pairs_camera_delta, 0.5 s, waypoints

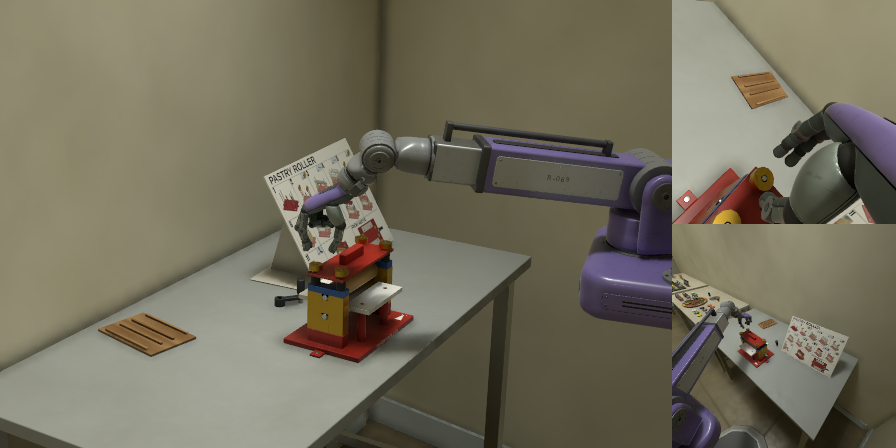R -32 42 2096, -1 95 33, -95 -11 28, 36, tips 15 22 122, 24 73 123, 7 73 123, -8 32 78, -18 32 70. Base. Camera 1800, 1 -95 -32

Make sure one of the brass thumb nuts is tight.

position x=-8 y=+16 z=+11 rotation rx=+0.2 ry=-15.5 rz=-5.3 grip=-1 thumb thumb_x=+0 thumb_y=+0 thumb_z=+0 index index_x=+0 index_y=+0 index_z=+0 middle middle_x=+0 middle_y=+0 middle_z=+0 ring ring_x=+0 ring_y=-1 ring_z=-1 little little_x=+0 little_y=+1 little_z=+0 | base forward=+0 left=+0 turn_left=+0.0
